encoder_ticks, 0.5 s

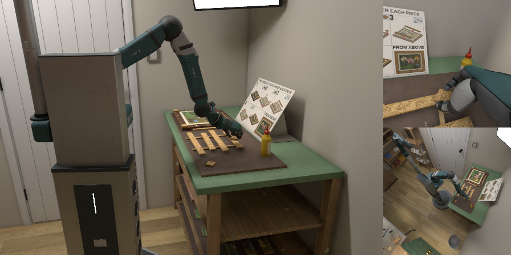R joints 76 50 115 -34 50, 236 -558 70, 53 -23 -81, -40 -92 0, 18, tips 15 23 124, 15 67 126, 7 44 64. Torso joints 691. Base. Camera -1064 -345 562, 95 -1 -32, -1 -100 -1
2913,2619,3353,1658,2617,18,15,23,124,15,67,126,7,44,64,691,0,0,2048

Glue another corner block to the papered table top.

2772,2638,3200,1792,2618,2,16,39,120,17,52,121,7,45,63,691,0,0,2048
